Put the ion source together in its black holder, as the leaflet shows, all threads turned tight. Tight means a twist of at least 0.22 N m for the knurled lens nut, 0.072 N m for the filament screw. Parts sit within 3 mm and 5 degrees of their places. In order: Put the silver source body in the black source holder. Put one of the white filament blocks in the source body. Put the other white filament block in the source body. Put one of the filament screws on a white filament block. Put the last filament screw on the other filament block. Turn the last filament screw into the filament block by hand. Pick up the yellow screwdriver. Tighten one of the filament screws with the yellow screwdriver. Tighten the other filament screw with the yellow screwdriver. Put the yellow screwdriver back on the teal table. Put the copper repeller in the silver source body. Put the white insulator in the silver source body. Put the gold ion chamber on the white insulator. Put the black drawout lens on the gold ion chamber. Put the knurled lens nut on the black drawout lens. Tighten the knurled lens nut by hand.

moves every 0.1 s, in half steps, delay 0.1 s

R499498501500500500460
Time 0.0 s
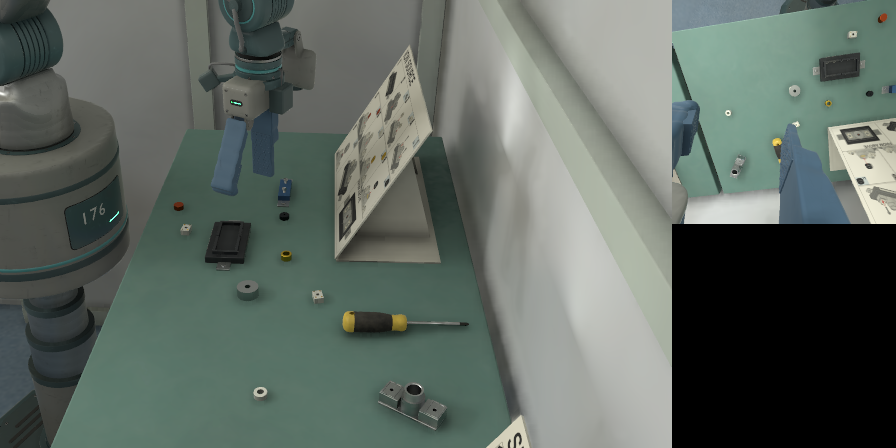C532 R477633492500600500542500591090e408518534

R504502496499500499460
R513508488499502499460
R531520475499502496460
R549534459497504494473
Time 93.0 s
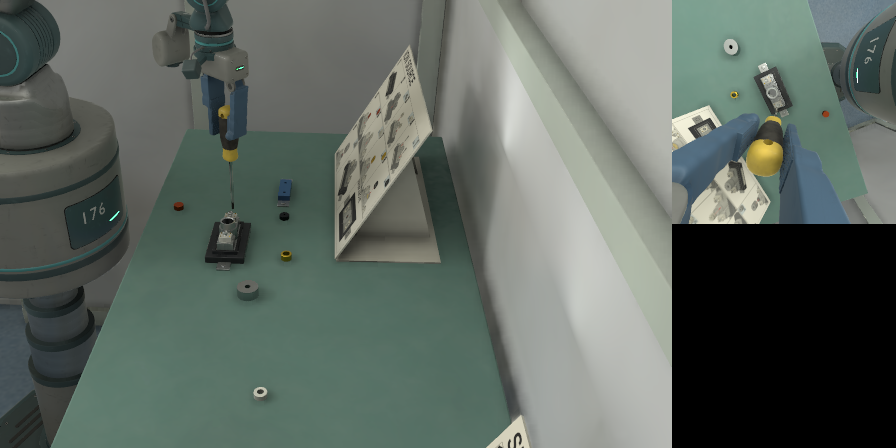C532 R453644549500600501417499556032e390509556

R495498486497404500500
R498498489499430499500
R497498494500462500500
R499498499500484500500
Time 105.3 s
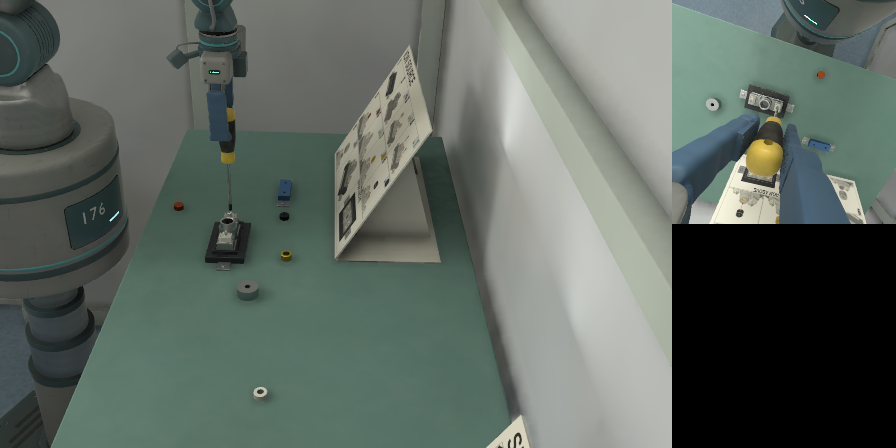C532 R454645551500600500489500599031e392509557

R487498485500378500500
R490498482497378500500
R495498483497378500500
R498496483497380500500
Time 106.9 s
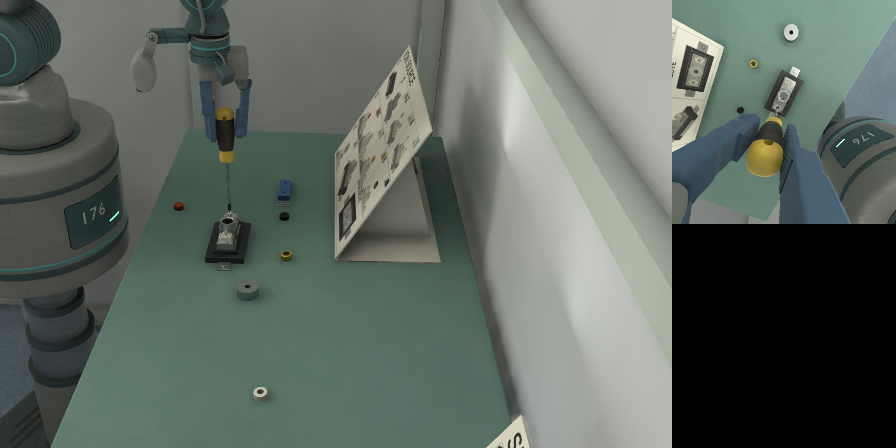C532 R452645545500600500401500483031e390509555

R499506499500504500500
R497504503500520500500
R494502505500542500500
R494500511500574500500
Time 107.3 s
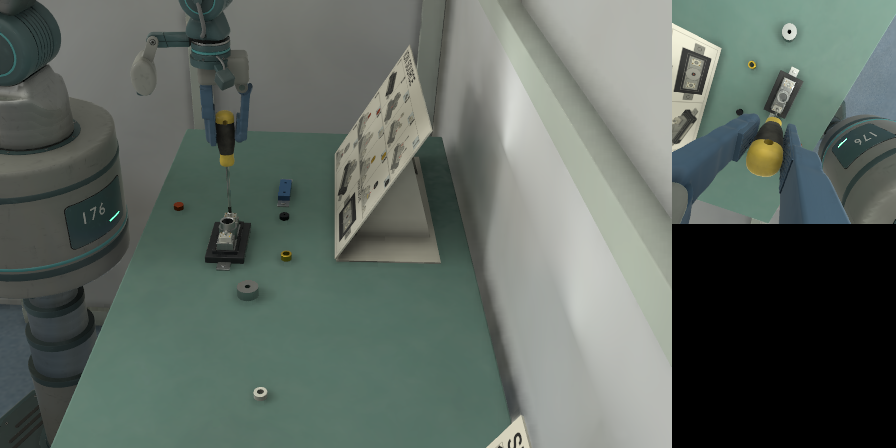C532 R452646545500600500401500488031e392509555

R493500517500598500500
R498500518500612500500
R500500518501614499500
R505500517503614497500
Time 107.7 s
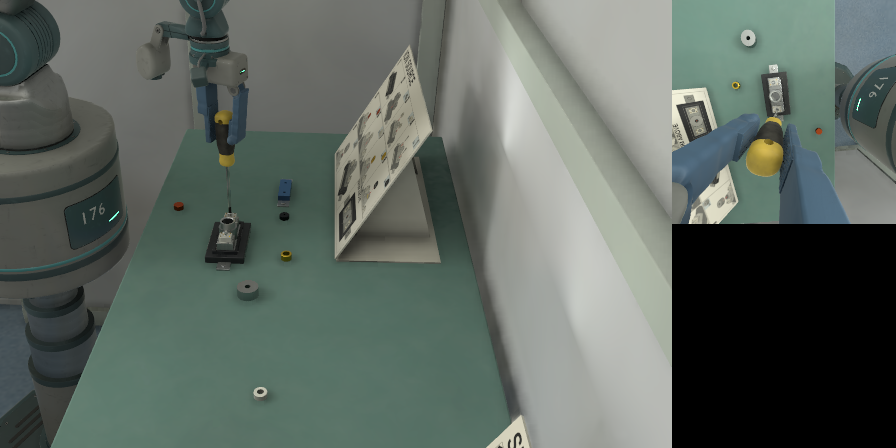C532 R452646547500600499412500548031e391509556

R506500516503614497500
R510500515501616499500
R513498512503614500500
R515498508501614499500
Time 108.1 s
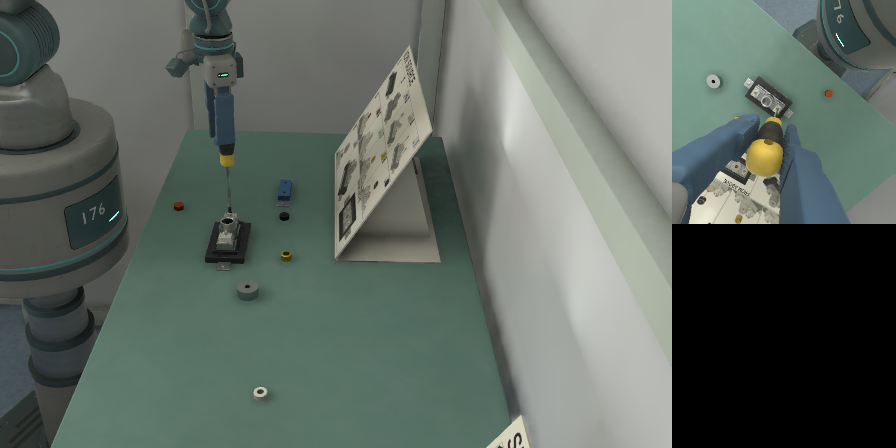C532 R453646550500600499474501597031e392509557

R514500504503614497500
R516500499502614496500
R514500495502614496500
R515500492500614497500
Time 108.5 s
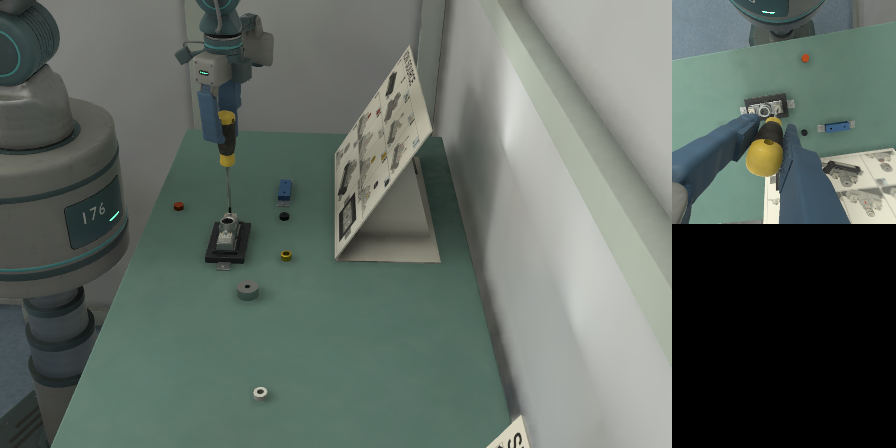C532 R457646551499600499560501580031e396510557

R512500489500614497500
R509500486500614497500
R505500485500614497500
R502500485499614499500
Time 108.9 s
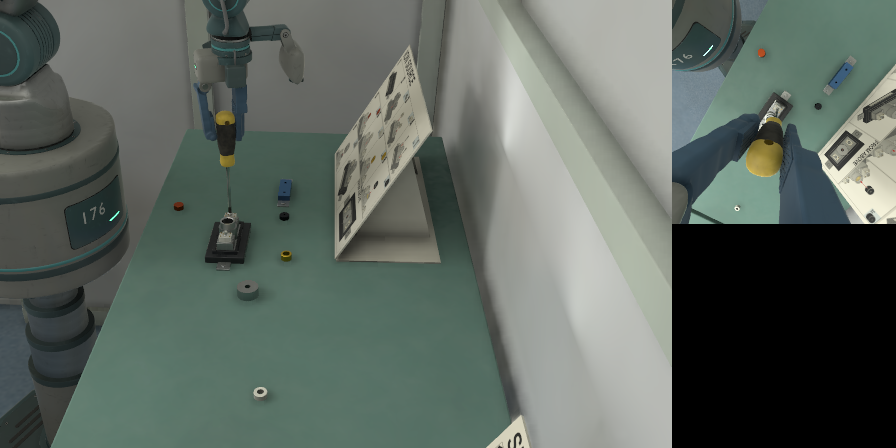C532 R460646549499600500598501522031e397511556

R500500482499614499500
R495500483499614499500
R492500483499614499500
R490500485497614500500
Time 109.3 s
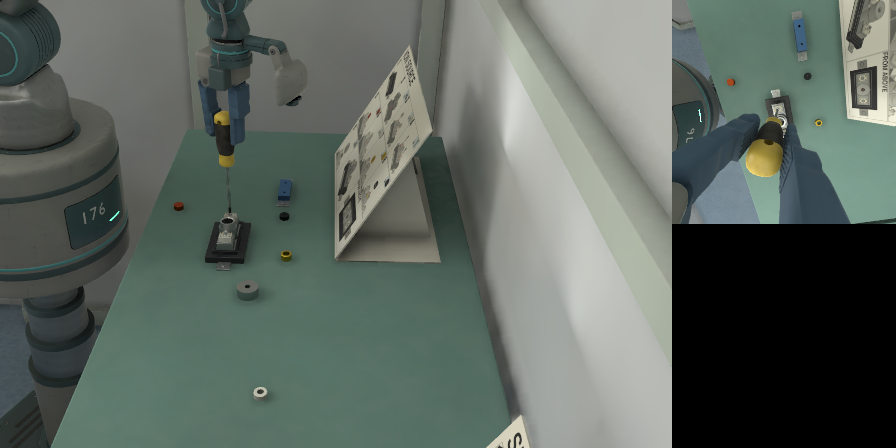C532 R460646546500600501583501445031e398511555

R488500487499610501500
R486500491499588501500
R488498495500562500500
R493494498
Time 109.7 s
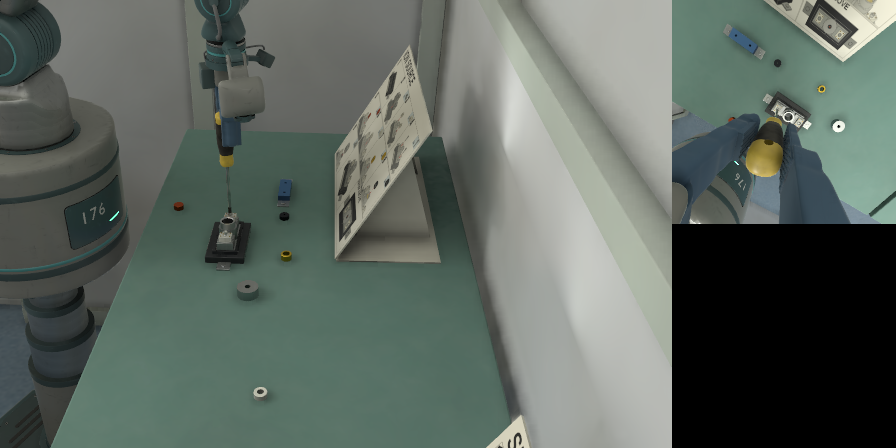C532 R459646544500600500524500403031e397511554

R497490500499498501500
R501488501499470501500
R504490504500450500500
R505494509500420500500
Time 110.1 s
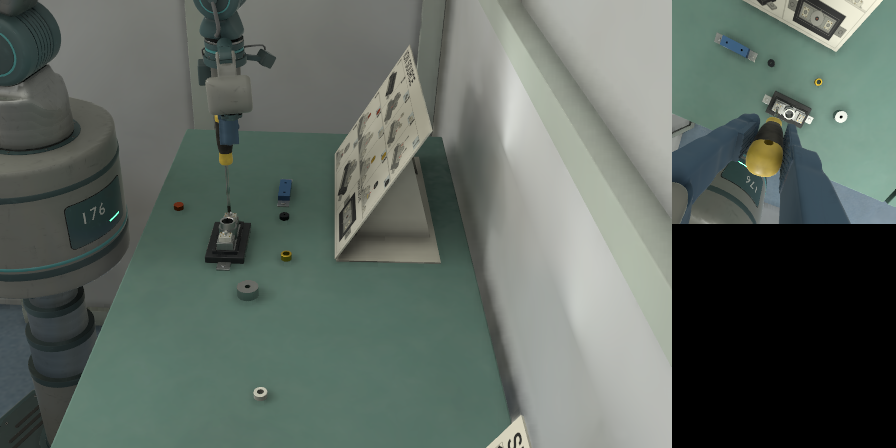C532 R458645543500600500520500402031e395510554

R508496512500394500500
R506498516500380500500
R505498517501378499500
R499496517501378499500
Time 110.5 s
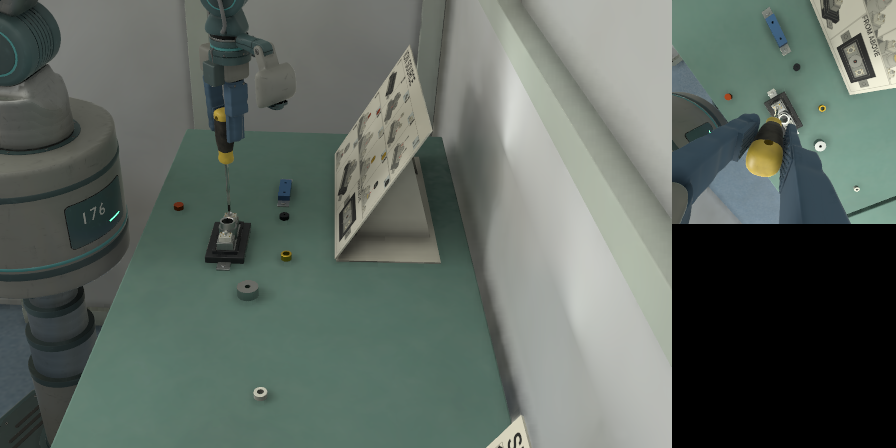C532 R460645546499600499577500436031e396510555

R496496517501378499500
R491496516500378500500
R489498515500378500500
R485498513501378501500
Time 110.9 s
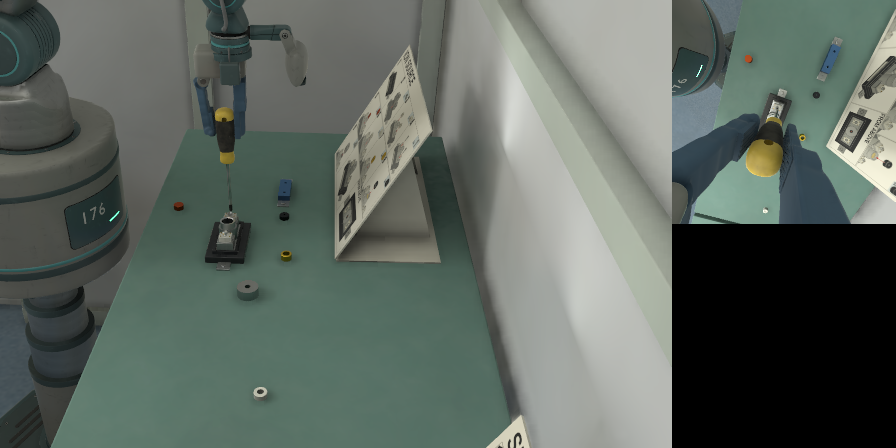C532 R460644549500600500599500517031e395510556

R482498510501378501500
R481498506500378500500
R480496502500378500500
R479496497500378500500
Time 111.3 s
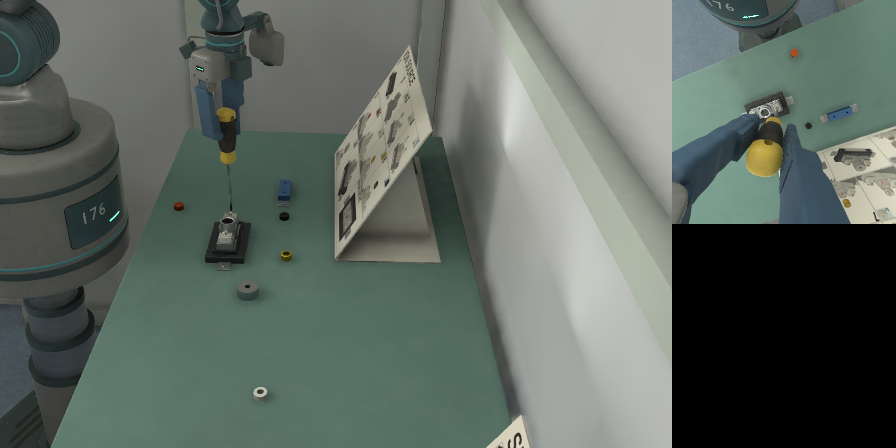C532 R457645551500600500551500586031e393510557

R480498496500378500500
R482498492499378501500
R484498488499376501500
R487496485499376501500
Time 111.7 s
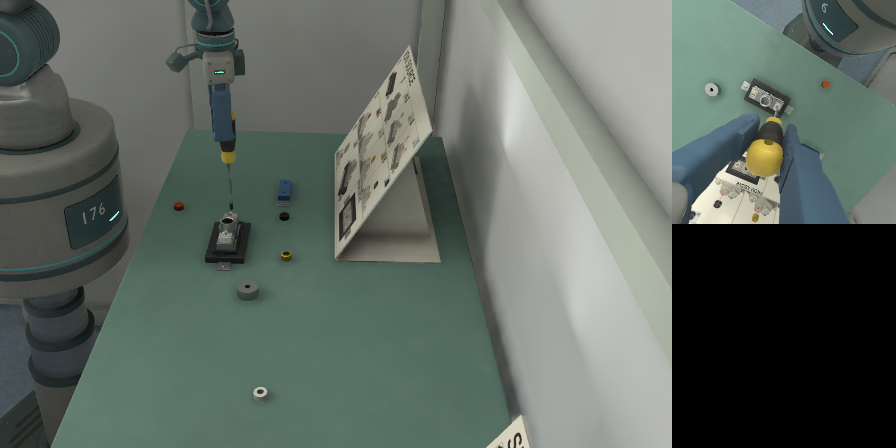C532 R454645551500600500468500595031e391509557

R491498484500378500500
R495498483499378501500
R498498483499382501500
R499496484499402499500
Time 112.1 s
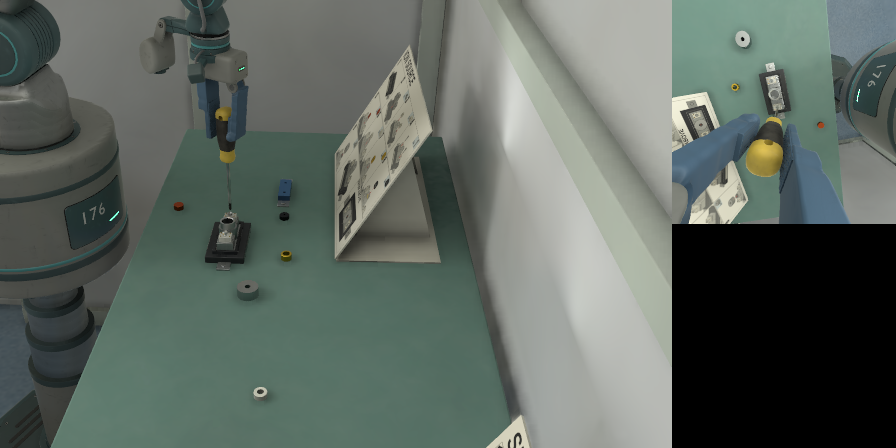C532 R452645548500600500407499537031e390509556

R499496490499430499500
R499498496499462499500
R499498499
R499498499500496500500
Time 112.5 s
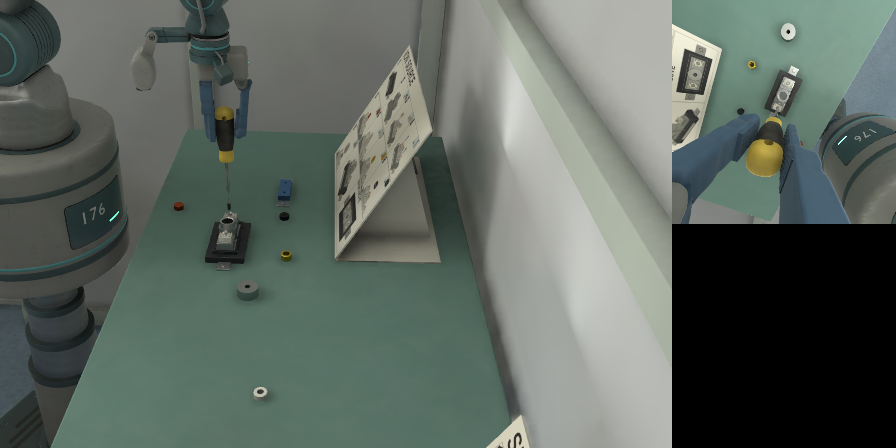C532 R452644545500600500401500485031e390509555

hold
hold
hold
R499500499
R499504496
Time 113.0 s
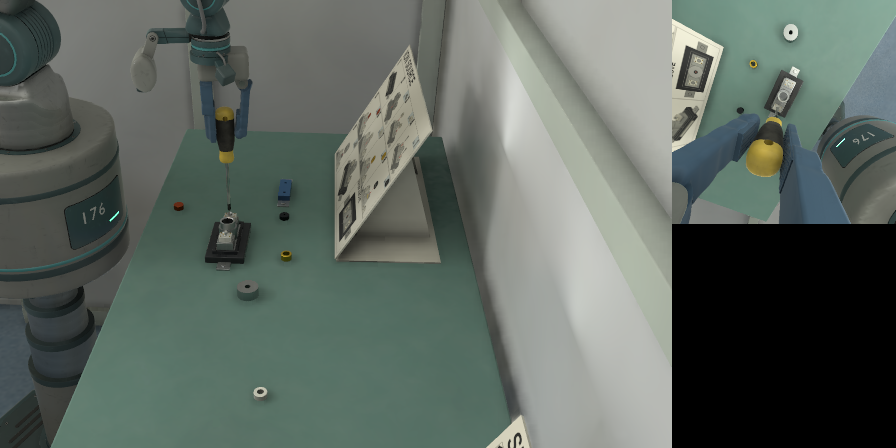C532 R452645545500600500401500483031e391509555

R499508496
R499508499501504499500
R497504503500520500500
R494500505500542500500
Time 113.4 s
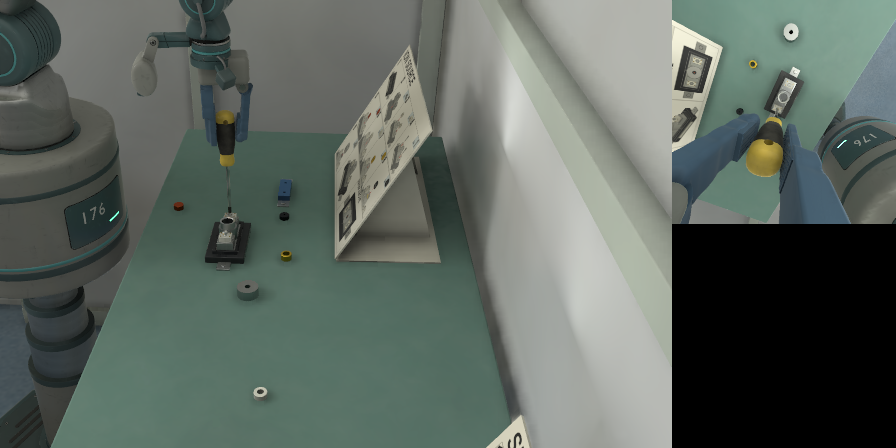C532 R453646545500600500401500484031e392509555

R494500511500574500500
R494500514500598500500
R498500518500612500500
R500500518501614499500
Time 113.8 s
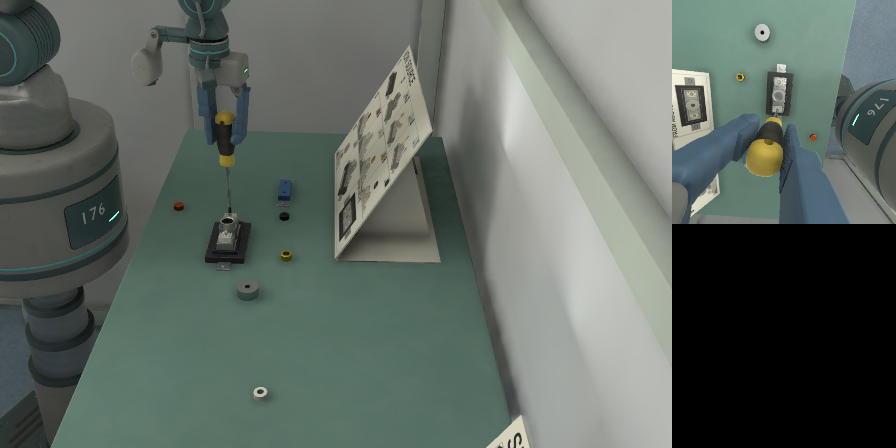C532 R452646546500600500405500530031e392509555

R503500516501614499500
R506500513501614499500
R511500512501616499500
R512500511501616499500
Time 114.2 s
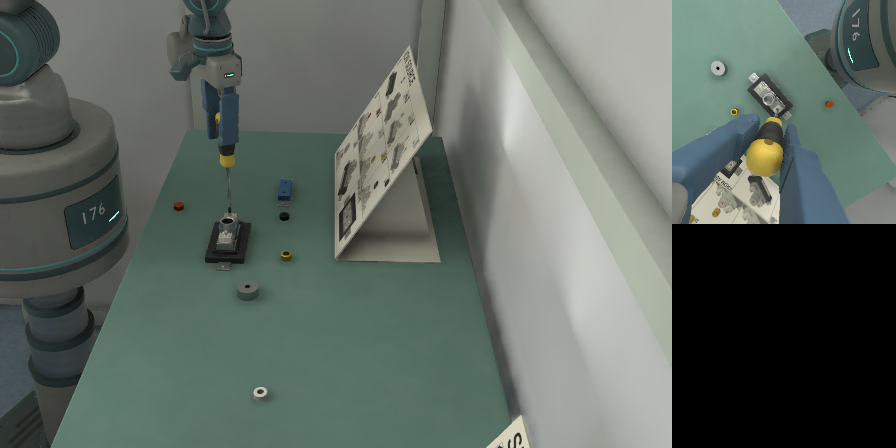C532 R453646550500600499455500589031e392509556

R514500506501614499500
R514500504500614497500
R513500499500616497500
R513500496500616497500
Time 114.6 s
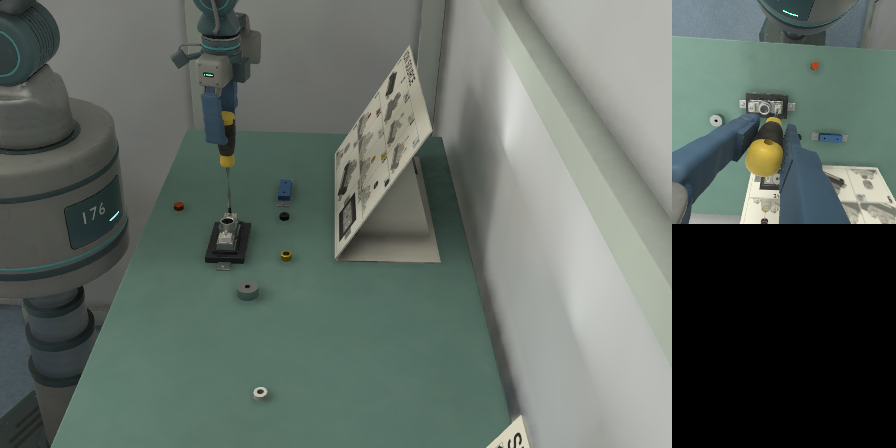C532 R456646551499600499533501594031e395510557

R512500492500614497500
R512500489500614497500
R509500486499616499500
R505500485499616499500
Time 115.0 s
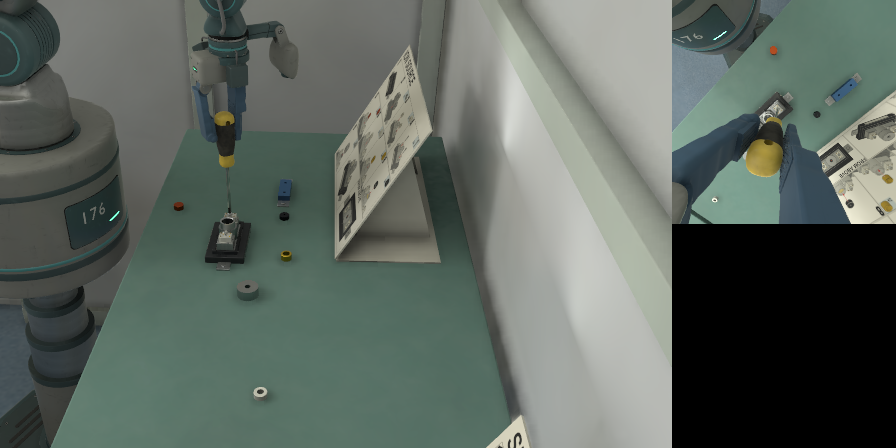C532 R459646550499600500595501532031e397511556

R502500485499614499500
R498500483499614499500
R495500483499616499500
R492500485497616500500
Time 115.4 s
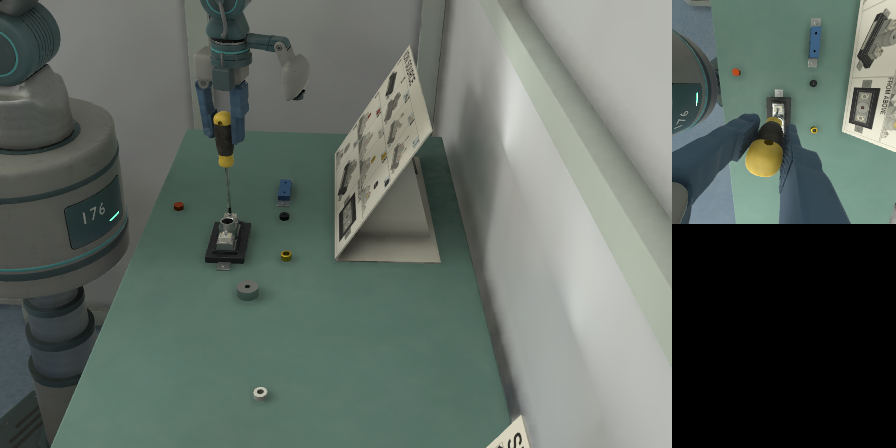C532 R460646547500600501593500464031e398511555

R490500485499614501500
R487500488499610501500
R486500491500590500500
R488500495499564501500
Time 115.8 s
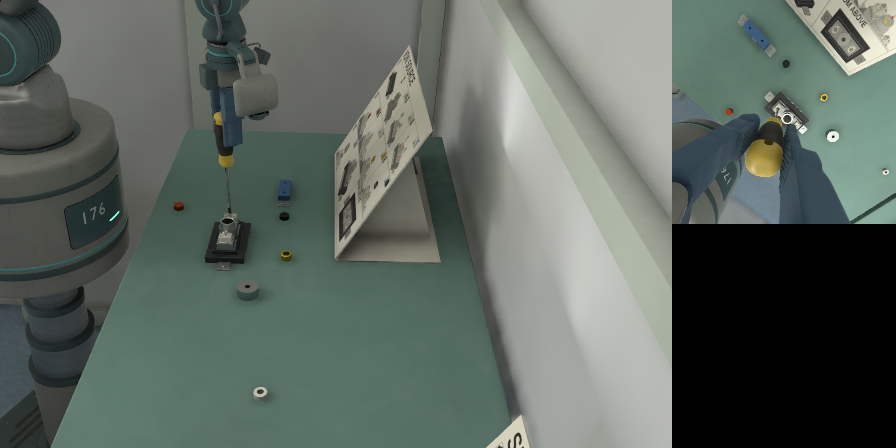C532 R459646544500600501539500408031e397511554

R493496498
R497492500499500501500
R501488501499472501500
R503488503500450500500
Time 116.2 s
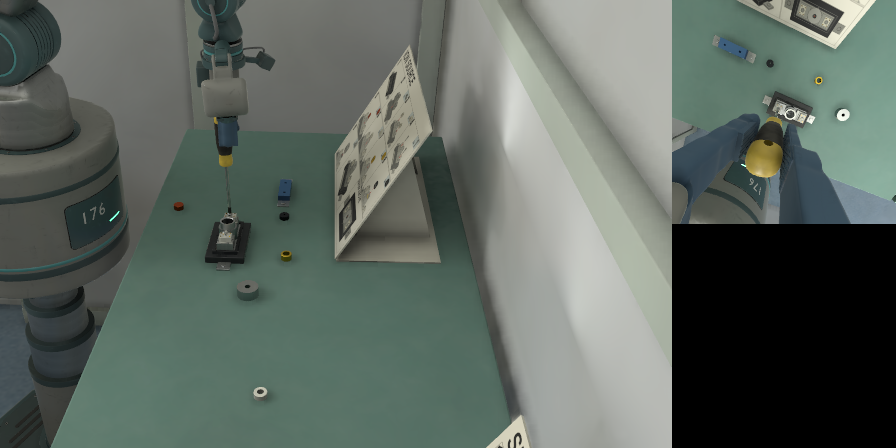C532 R458646544500600500514500401031e396510554

R507492507500420500500
R508496512500394500500
R506498516500380500500
R503498516501378499500
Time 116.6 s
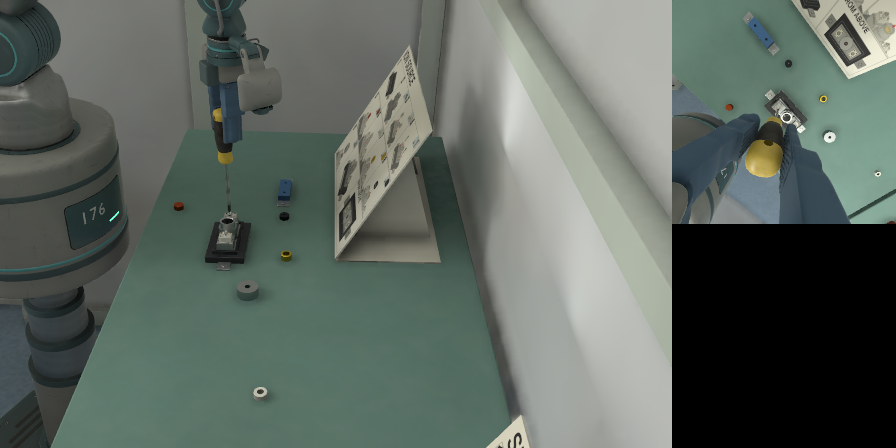C532 R459645545500600499561500421031e396510555

R498498515501378499500
R495498515501378499500
R492498515500378500500
R489498515500378500500
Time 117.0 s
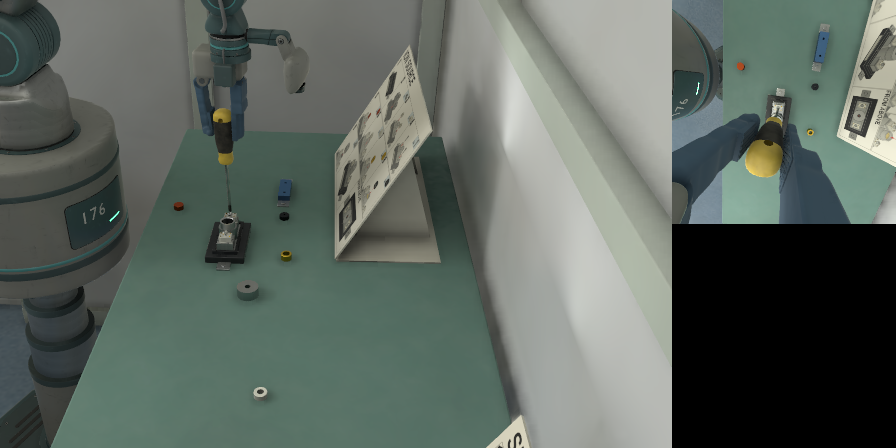C532 R460645548500600500600500495031e396510556

R487496512500378500500
R484496509501378501500
R483496505501378501500
R480498502500378500500
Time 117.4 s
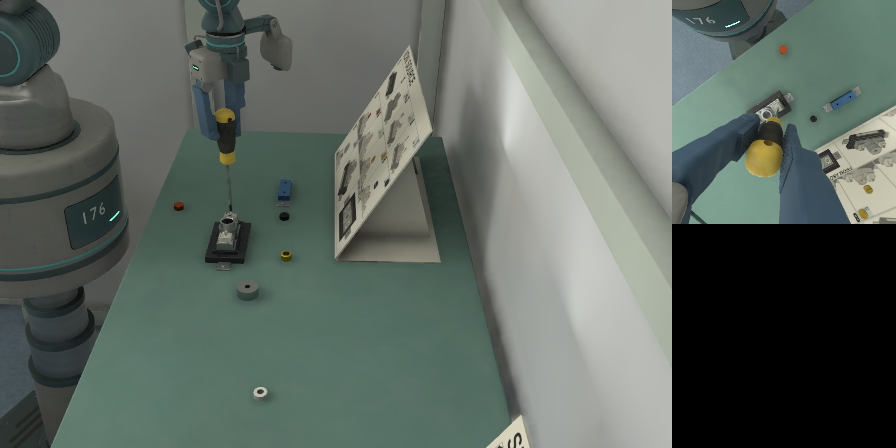C532 R457645551500600500560500580031e394510557

R480498499500378500500
R480498496500378500500
R484498491499376501500
R487498488499376501500
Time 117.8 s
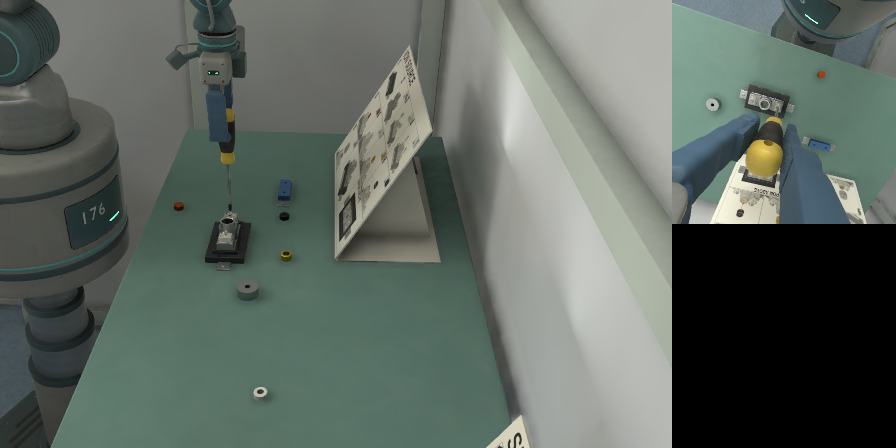C532 R454645551500600501489499599031e392509556

R490496485499378501500
R491496484500378500500
R494496484500378500500
R497498484499380499500
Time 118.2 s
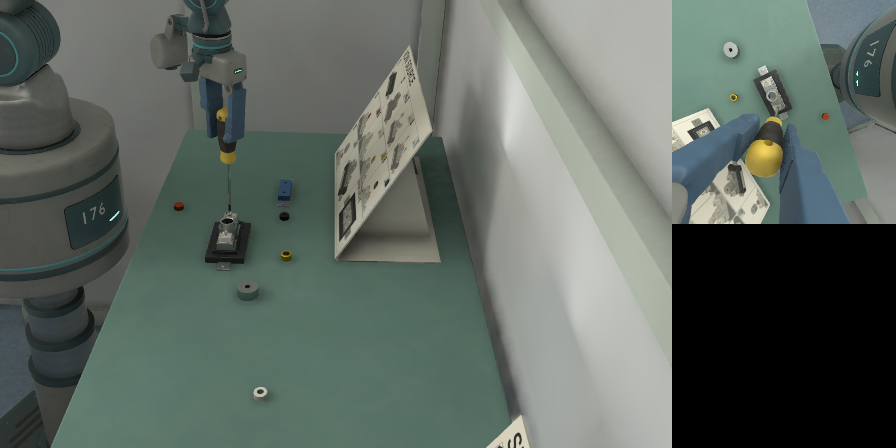C532 R452645548500600500417499556031e391509556

R501498486497402500500
R500498492497432500500
R500498497499464499500
R499498499500484500500
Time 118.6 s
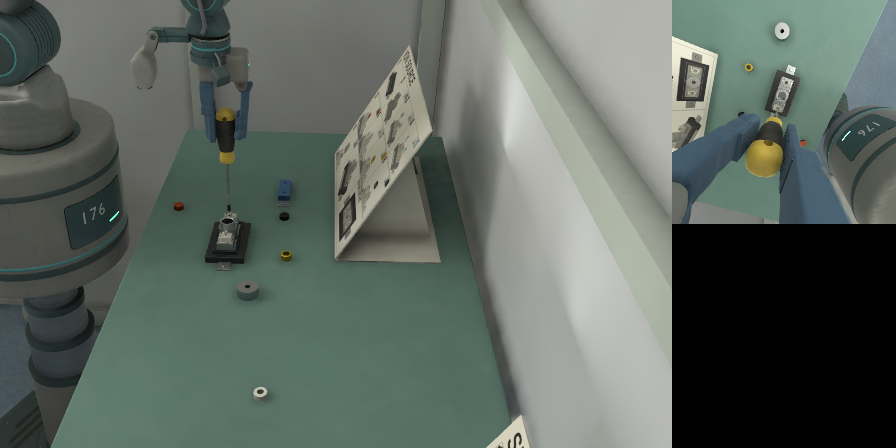C532 R453645545500600500400499491031e391509555

hold
hold
R497496500501500499500
R496496501
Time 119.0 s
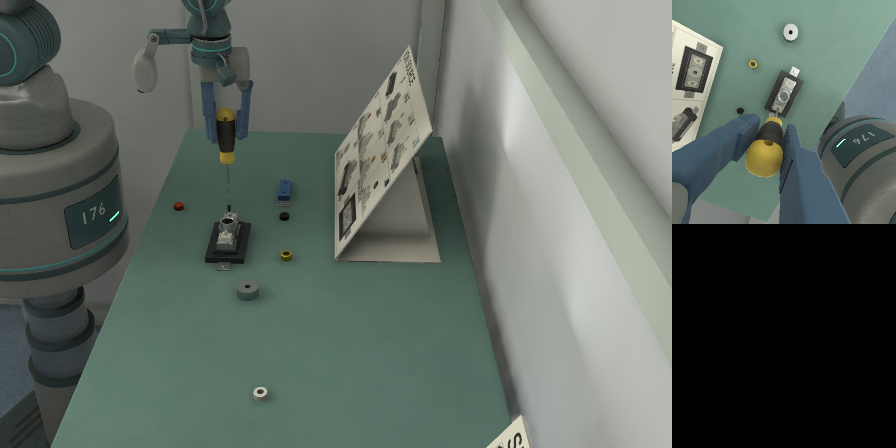C532 R453645545499600500401499484031e391509555

hold
hold
hold
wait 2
R500502500
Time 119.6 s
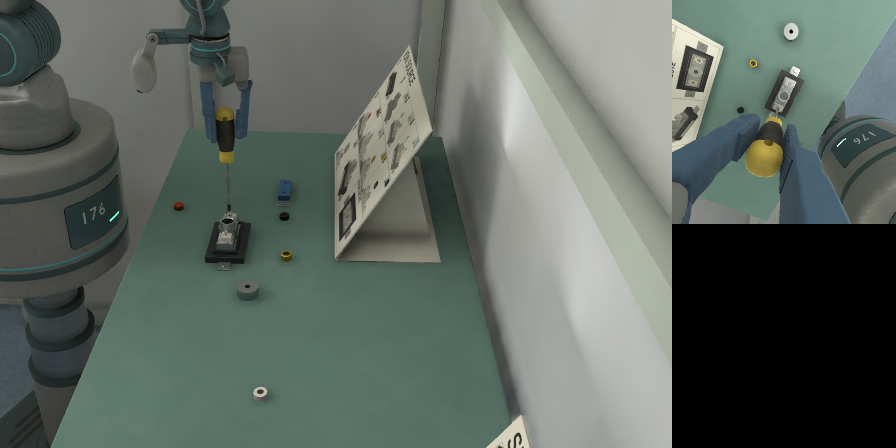C532 R452645545500600500401500484031e391509555

R501506499
R501508499
R499508499500502500500
R497504503500520500500
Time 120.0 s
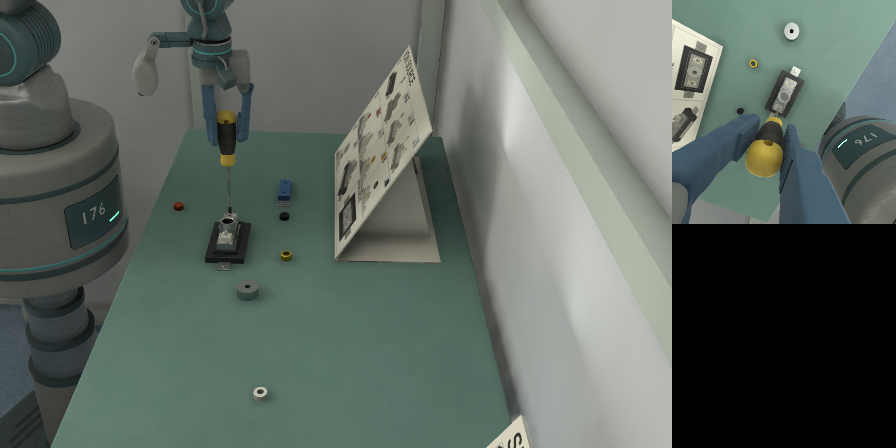C532 R453646545500600500401500484031e392509555

R494502505499542499500
R495502510499574499500
R495502512500598500500
R499502514501612499500
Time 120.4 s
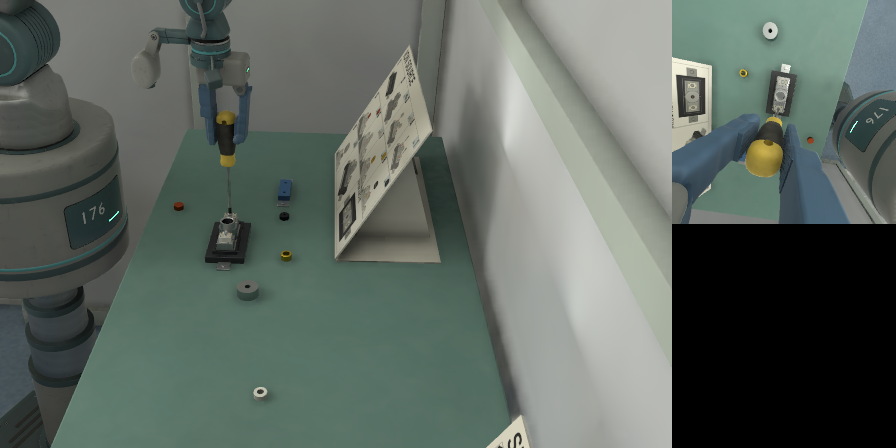C532 R452646546500600500402500521031e392509555

R501502516501614499500
R505502514501616499500
R506502513501616499500
R509502510501614499500
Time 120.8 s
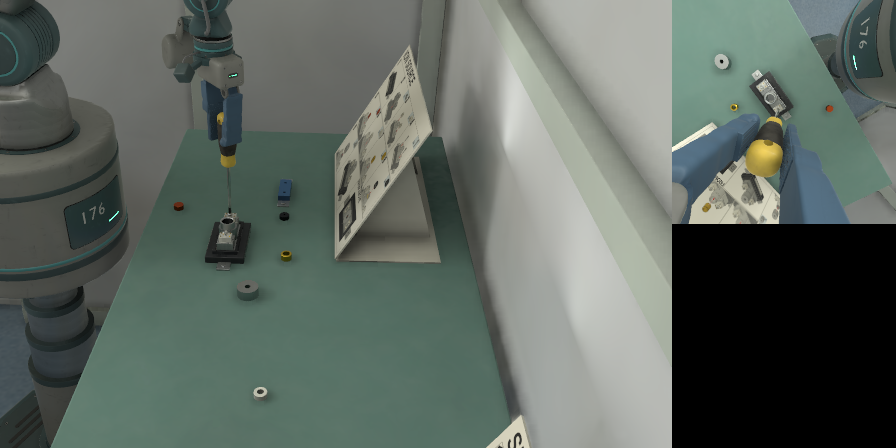C532 R453646549500600499447500585031e392509556

R511502509501614499500
R511502506501614499500
R511502503501616499500
R511502501501616499500
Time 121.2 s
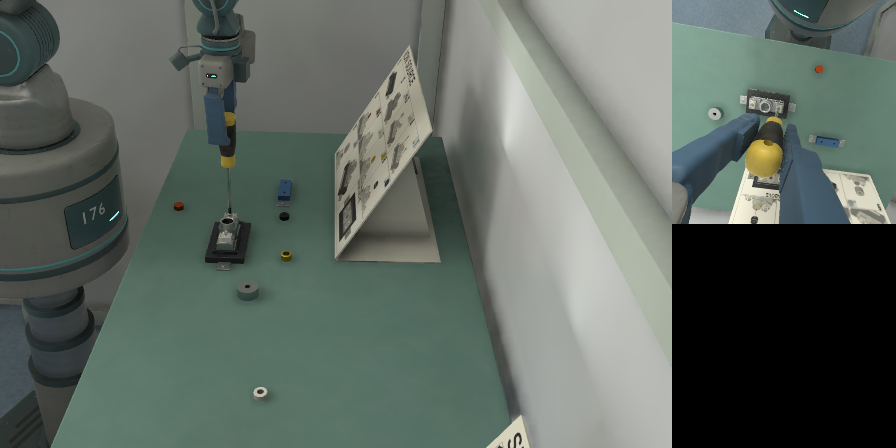C532 R456646551499600499533501594031e395510557

R511502498501614499500
R510502494500614497500
R509502492500616497500
R506502489500616497500
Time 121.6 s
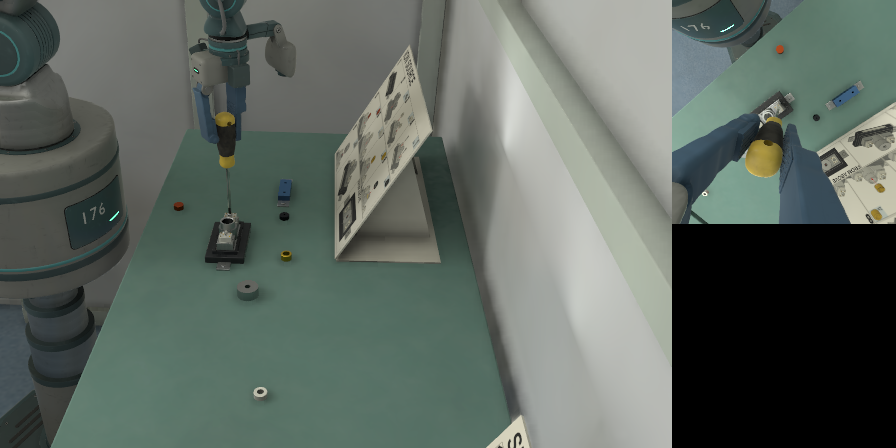C532 R459646550499600499586501551031e397511556

R505502488500614497500
R504502486500614497500
R501502486500616497500
R497502484500616497500
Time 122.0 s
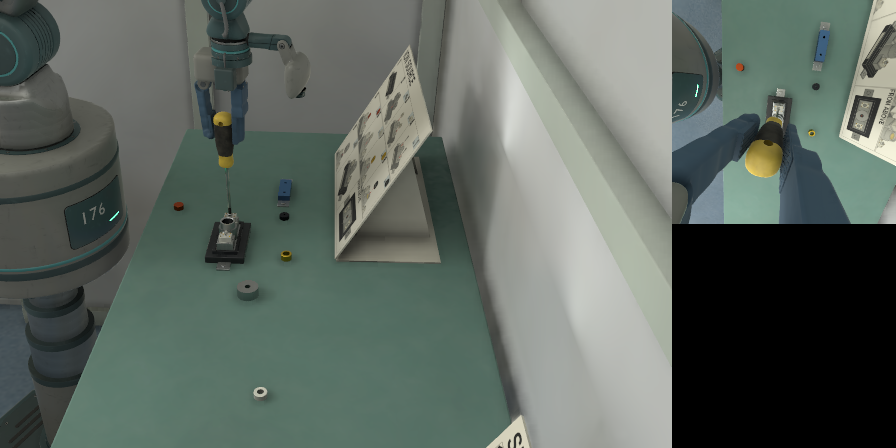C532 R460646547499600500596501473031e398511555

R492502485499616499500
R491502487499616499500
R489502488499612499500
R489502491500590500500
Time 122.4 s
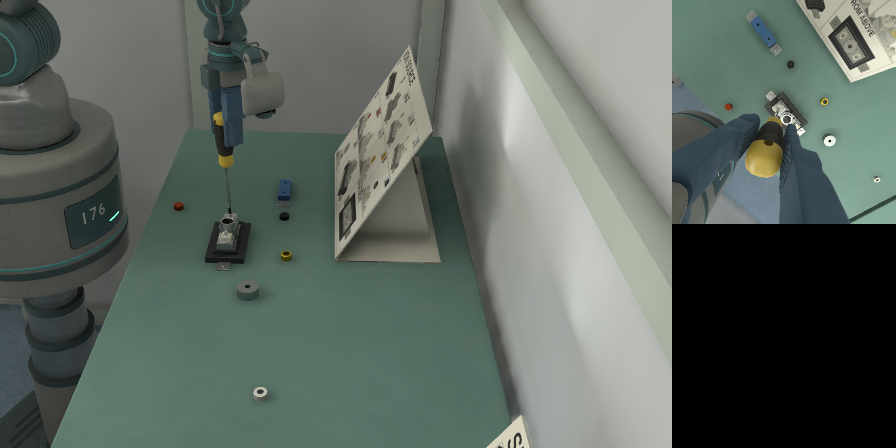C532 R459646545500600500547500412031e397511554

R490502495500564500500
R494498500
R497494500499500499500
R500490503500472500500
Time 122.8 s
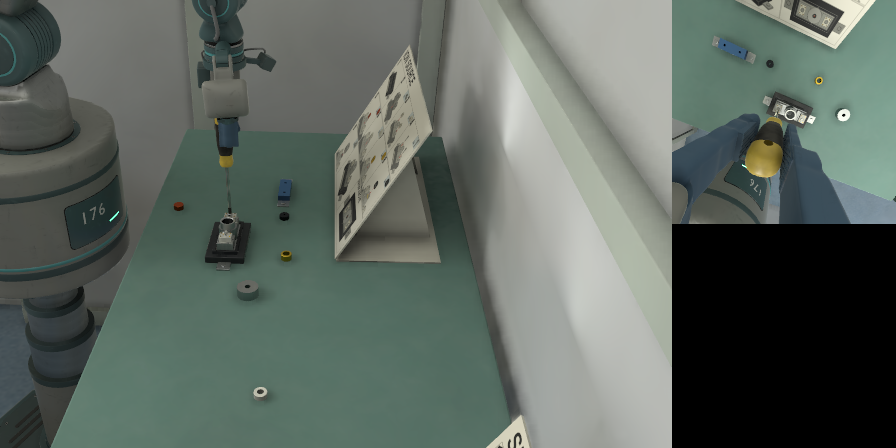C532 R458646544500600500512500401031e396511554

R503488503500450500500
R505492509500420500500
R505496512500394500500
R505498514500380500500
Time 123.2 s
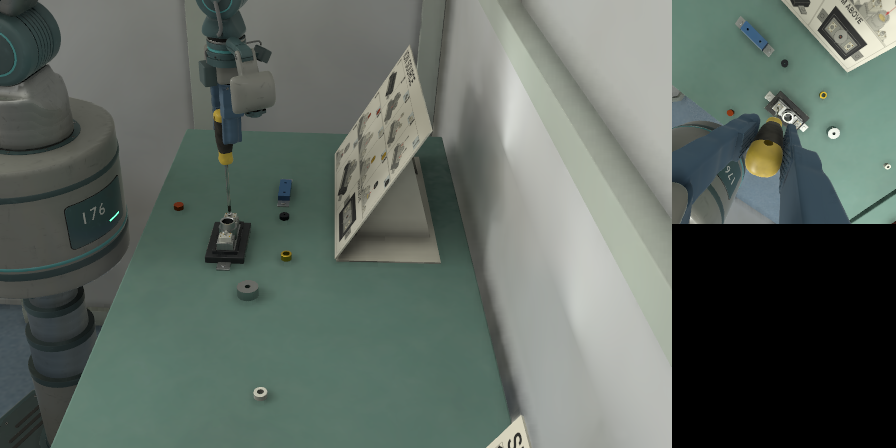C532 R459645545500600500553500415031e396510554

R502498514501378499500
R499498514501378499500
R495496515501378499500
R492496515500378500500
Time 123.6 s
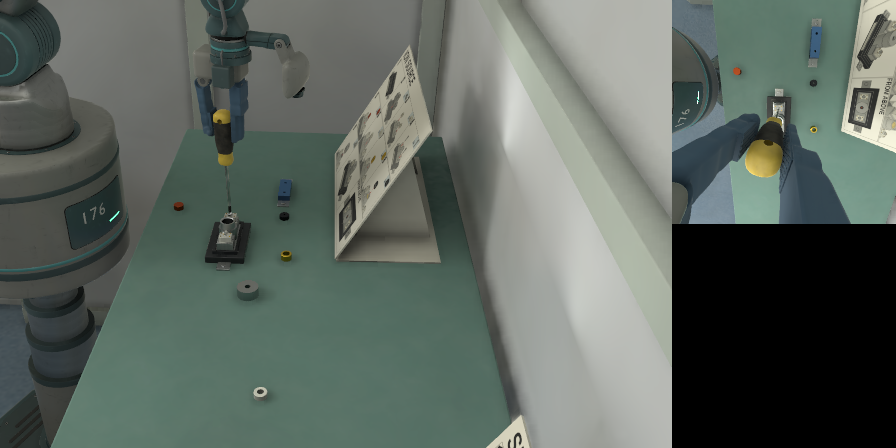C532 R460645548500600500599500485031e397511555

R488498513500378500500
R485498510500378500500
R485498508501378499500
R483496505500378500500
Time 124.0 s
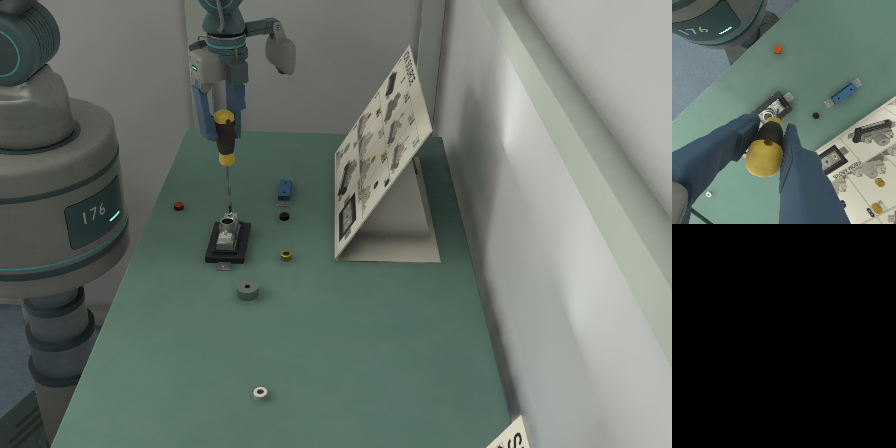C532 R458645550500600500576500565031e395510556

R483498502500378500500
R482498498500378500500
R483498493500378503500
R485496492499376501500
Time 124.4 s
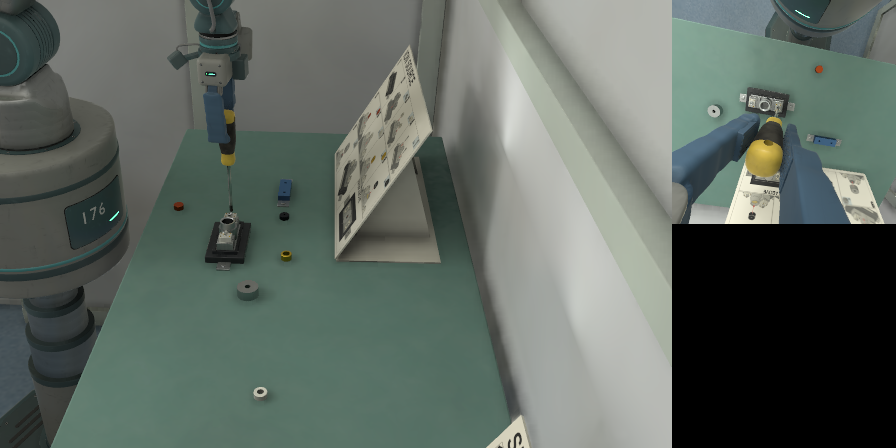C532 R455645550501600501500499600031e393509556

R486496491499376501500
R488498487500378500500
R491498484500378500500
R495498483500378500500
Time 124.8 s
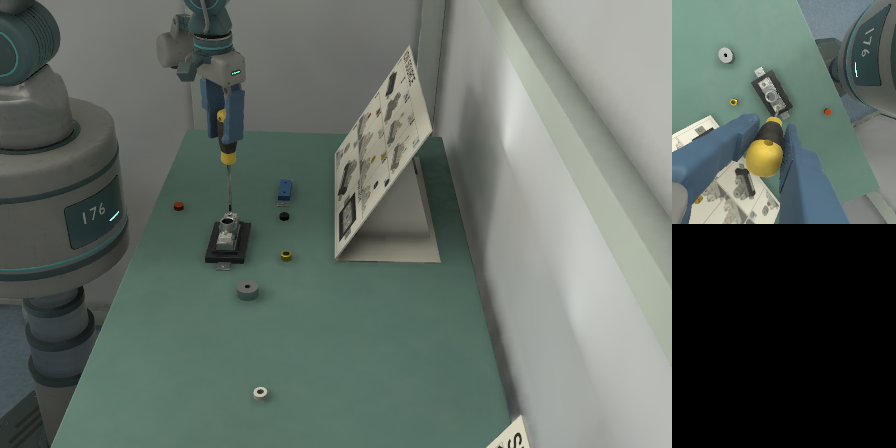C532 R453645548500600501424499565031e391509556

R498496486497380500500
R501498489497402500500
R500498492499432499500
R500498494500464500500
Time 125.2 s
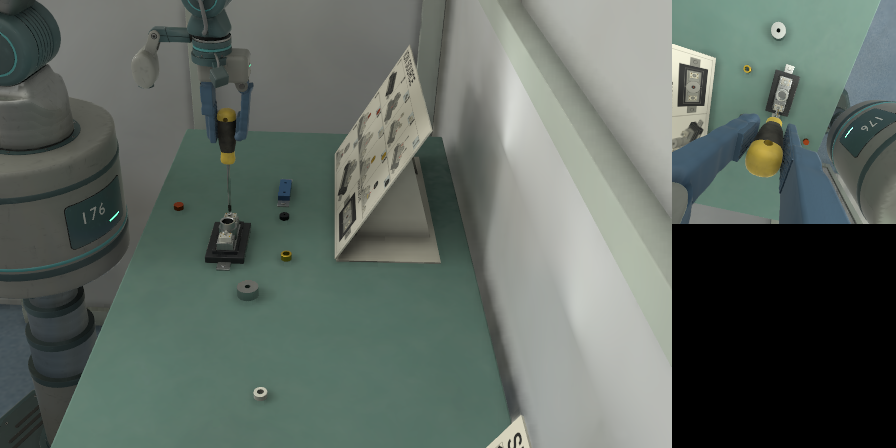C532 R453645546499600500400499495031e391509555

R499496499500484500500
hold
hold
R497498500
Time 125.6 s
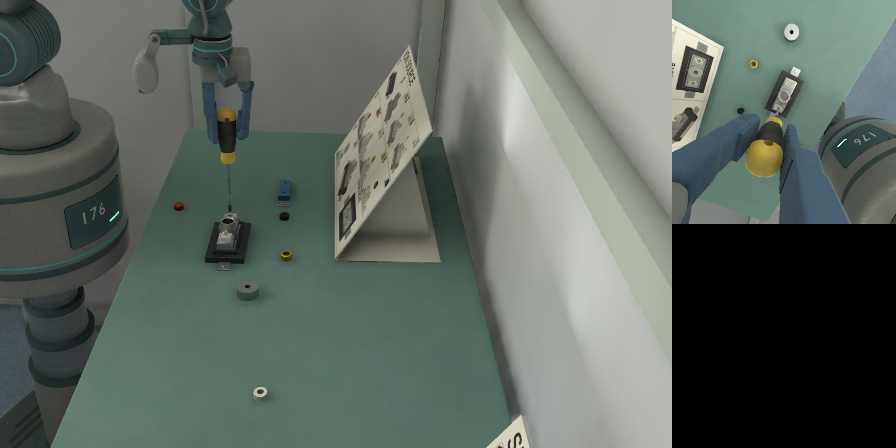C532 R453645545499600500401499484031e392509555

hold
hold
hold
R497498500501498499500
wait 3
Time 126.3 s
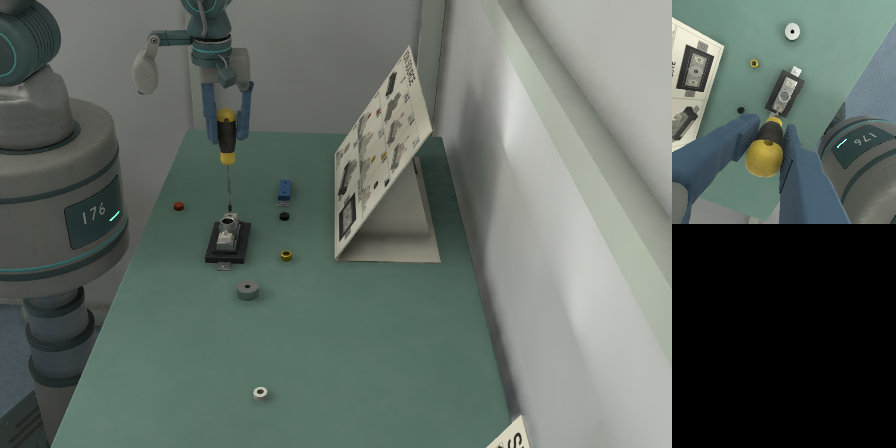C532 R453645545500600501401500483031e392509555

R499498499
R497502497
R497506497
R497508500500504500500
R497504503500520500500
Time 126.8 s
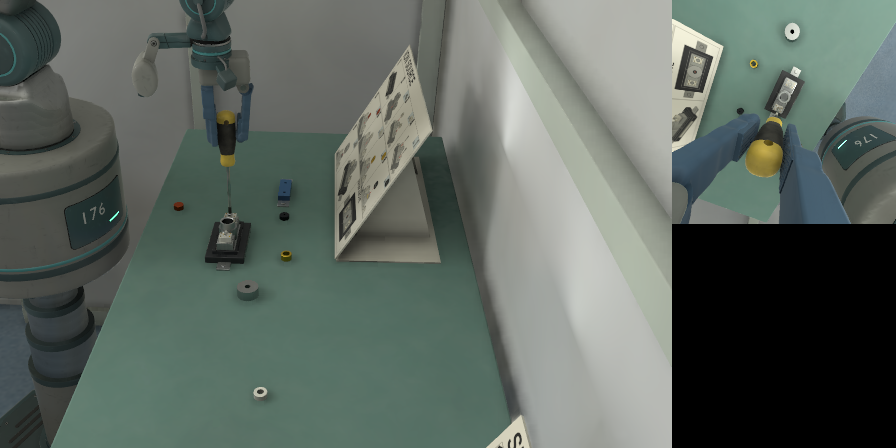C532 R453646545500600501401500483031e392509555

R494502505500540500500
R495502510500570500500
R494502514500594500500
R498502515500606500500
